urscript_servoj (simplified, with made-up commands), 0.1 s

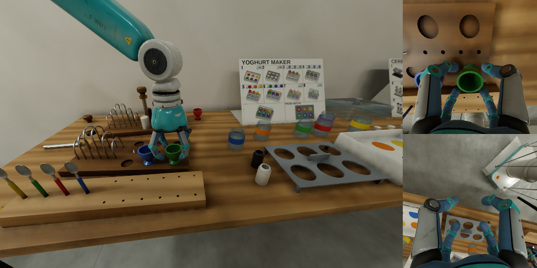R joints 98 79 -100 122 99 -69 -32, 389 -299 191, 1 1 -100, -2 100 1, 59, tips 0 -36 123, 36 0 123, 0 36 123, -36 0 123. L joints 92 55 -111 112 -93 54 54, 406 230 60, 0 1 -100, 94 -33 0, 59, tips 0 36 123, 36 0 123, 0 -36 122, -36 0 123. Torso joints 447. Base. Head 24 30. Camera 159 37 285, 79 35 -50, 41 -91 0
right: servoj([1.7189, 1.3755, -1.7495, 2.1348, 1.7340, -1.2103, -0.5595])
right: rq_move(136)
right: set_thumb([0.000, -0.036, 0.123])
right: set_index([0.036, 0.000, 0.123])
right: set_middle([0.000, 0.036, 0.123])
right: set_ring([-0.036, 0.000, 0.123])
left: servoj([1.5973, 0.9643, -1.9441, 1.9509, -1.6218, 0.9433, 0.9355])
left: rq_move(136)
left: set_thumb([0.000, 0.036, 0.123])
left: set_index([0.036, 0.000, 0.123])
left: set_middle([0.000, -0.036, 0.122])
left: set_ring([-0.036, 0.000, 0.123])
set_torso([0.447])
set_base([0.000, 0.000, 0.0000])
set_head([0.4179, 0.5249])

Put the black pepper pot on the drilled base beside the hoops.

right: rq_move(135)
right: set_thumb([0.000, -0.037, 0.123])
right: set_index([0.037, 0.000, 0.123])
right: set_middle([0.000, 0.037, 0.123])
right: set_ring([-0.037, 0.000, 0.123])
left: servoj([1.6247, 0.9834, -1.9289, 1.9703, -1.5932, 0.9674, 0.9274])
left: rq_move(149)
left: set_thumb([0.000, 0.032, 0.123])
left: set_index([0.032, 0.000, 0.123])
left: set_middle([0.000, -0.033, 0.122])
left: set_ring([-0.032, 0.000, 0.123])
set_base([0.000, 0.000, -0.0001])
set_head([0.4164, 0.5246])
